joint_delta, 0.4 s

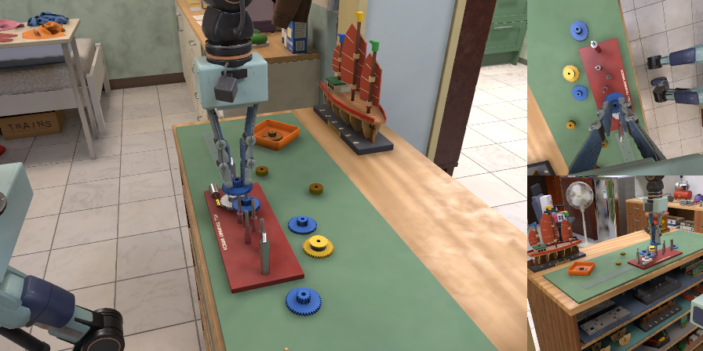R joints 57 28 59 102 -26 65 -80, 482 -96 120, 0 0 -100, -100 0 0, 16. Torso joints 287. Base. Camera 378 -682 465, 21 83 -51, 97 -26 -2

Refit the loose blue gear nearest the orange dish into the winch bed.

R494506495503494493505492 B500500500
